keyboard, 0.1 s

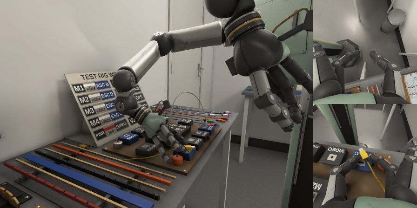R 84 267 606, 80 52 -28, -29 -7 -95, 23, tips 0 -21 145, 23 101 131, 0 19 146, -23 103 129. L 211 88 309, 38 86 -34, -76 8 -65, 23, tips 0 21 145, 23 -101 131, 0 -19 146, -23 -101 131. Base. Camera 317, 0 21 98, 100 0 0

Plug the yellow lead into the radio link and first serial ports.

R> a1 x1
